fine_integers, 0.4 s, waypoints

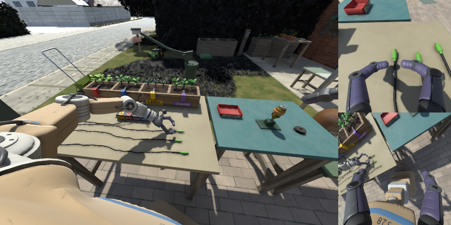R 359 -178 1218, 37 24 -90, -13 -94 -31, 126, tips 0 -74 146, 0 74 147. L 497 221 835, 34 -75 -57, -91 -41 0, 24, tips 0 21 130, 0 -20 130. Base. Head 29 42. Camera 96 41 1360, 65 35 -67, 48 -88 0
35932,-17803,121812,-27934,2735,-5133,12610,0,-7439,14612,0,7364,14674,49703,22083,83549,20265,-13096,10565,2443,0,2087,13023,0,-2015,13042,0,0,0,4977,7328

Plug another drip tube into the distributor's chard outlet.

35927,-17831,121803,-27937,2737,-5119,12610,0,-7436,14613,0,7360,14675,51035,18886,80161,20088,-13289,10514,2475,0,2145,13019,0,-2045,13033,9,-7,-1,4975,7328
